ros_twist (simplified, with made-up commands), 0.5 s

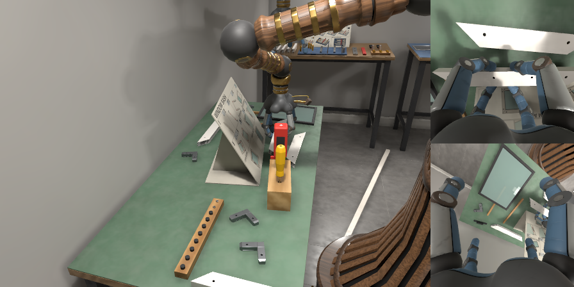R 627 -287 333, 0 0 -100, 0 100 0, 195, tips 0 -110 179, 109 0 179, 0 109 179, -109 0 179. L 519 4 48, -1 1 -100, -86 51 1, 52, tips 0 36 177, 34 2 177, -3 -35 177, -35 -3 177. Base. Camera 83 1179 653, 48 -75 -46, -85 -52 -6

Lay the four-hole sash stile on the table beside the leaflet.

right_twist: {linear: {x: 0.000, y: 0.001, z: 0.000}, angular: {x: 0.00, y: 0.00, z: 0.00}}
right_gripper: {position: 0.195}
right_thumb: {thumb_x: 0.000, thumb_y: 0.000, thumb_z: 0.000}
right_index: {index_x: 0.000, index_y: 0.000, index_z: 0.000}
right_middle: {middle_x: 0.000, middle_y: 0.000, middle_z: 0.000}
right_ring: {ring_x: 0.000, ring_y: 0.000, ring_z: 0.000}
left_twist: {linear: {x: -0.004, y: -0.005, z: -0.061}, angular: {x: 0.00, y: 0.00, z: 0.00}}
left_gripper: {position: 0.037}
left_thumb: {thumb_x: 0.000, thumb_y: 0.000, thumb_z: 0.000}
left_index: {index_x: 0.000, index_y: 0.000, index_z: 0.000}
left_middle: {middle_x: 0.000, middle_y: 0.000, middle_z: 0.000}
left_ring: {ring_x: 0.000, ring_y: 0.000, ring_z: 0.000}
cmd_vel: {linear: {x: 0.000, y: 0.000}, angular: {z: 0.000}}
